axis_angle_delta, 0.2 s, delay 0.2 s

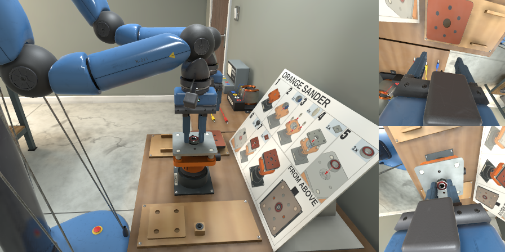R 498 -163 137, 0 0 -100, 100 -5 0, 26. L 573 83 108, 0 0 -100, -100 4 0, 72. Base. Camera 424 -671 443, 11 87 -47, 99 -11 2

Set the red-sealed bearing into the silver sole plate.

right position: 0.0 0.0 -0.6; gripper: 0.0
left position: 0.0 0.0 0.0
base: 0.0 0.0 0.0
